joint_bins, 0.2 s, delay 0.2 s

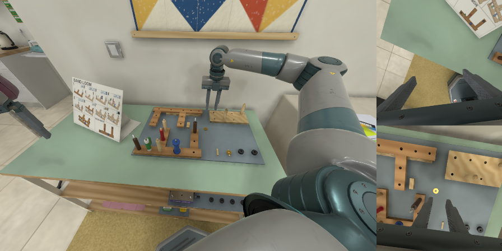R joints 104 63 -99 101 -83 92 -110, 578 -426 176, 0 1 -100, -53 -85 -1, 36. L joints 108 49 -96 91 102 -97 43, 632 336 252, 0 0 -100, 0 -100 0, 128. Torso joints 654. Base. Head -28 43. Camera 126 -39 584, 64 -34 -69, -47 -88 0

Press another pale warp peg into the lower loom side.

125 133 130 109 125 129 104 71 128 128 128 128 128 128 128 255 128 128 128 128 128 128
